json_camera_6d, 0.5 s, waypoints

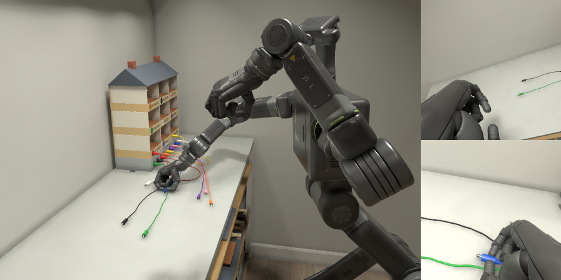R -177 204 1382, -13 96 -24, -97 -7 25, 0, tips 18 35 106, 19 56 108, 6 44 72, -10 40 64, -21 40 57. L 44 -47 827, 1 83 56, 100 0 -2, 10, tips 17 -29 106, 18 -65 108, 6 -43 74, -10 -40 66, -21 -39 59. Base. Camera 602, -1 -95 -30
{"right": {"position": [-0.177, 0.204, 1.382], "rotation": [-0.225, -0.259, -0.939, -0.966, -0.069, 0.250], "gripper": 0.000, "thumb": [0.018, 0.035, 0.106], "index": [0.019, 0.056, 0.108], "middle": [0.006, 0.044, 0.072], "ring": [-0.010, 0.040, 0.064], "little": [-0.021, 0.040, 0.057]}, "left": {"position": [0.044, -0.047, 0.827], "rotation": [0.014, -0.564, 0.825, 1.000, 0.000, -0.017], "gripper": 0.010, "thumb": [0.017, -0.029, 0.106], "index": [0.018, -0.065, 0.108], "middle": [0.006, -0.043, 0.074], "ring": [-0.010, -0.040, 0.066], "little": [-0.021, -0.039, 0.059]}, "base": [0.000, 0.000, 0.000]}

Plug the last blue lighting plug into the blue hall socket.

{"right": {"position": [-0.171, 0.144, 1.375], "rotation": [-0.258, -0.267, -0.929, -0.956, -0.070, 0.285], "gripper": 0.001, "thumb": [0.020, 0.054, 0.096], "index": [0.022, 0.038, 0.096], "middle": [0.006, 0.044, 0.066], "ring": [-0.010, 0.040, 0.059], "little": [-0.021, 0.040, 0.054]}, "left": {"position": [0.043, -0.047, 0.828], "rotation": [0.014, -0.563, 0.826, 1.000, 0.000, -0.017], "gripper": 0.010, "thumb": [0.017, -0.029, 0.106], "index": [0.018, -0.065, 0.108], "middle": [0.006, -0.043, 0.074], "ring": [-0.010, -0.040, 0.065], "little": [-0.021, -0.038, 0.058]}, "base": [0.000, 0.000, 0.000]}
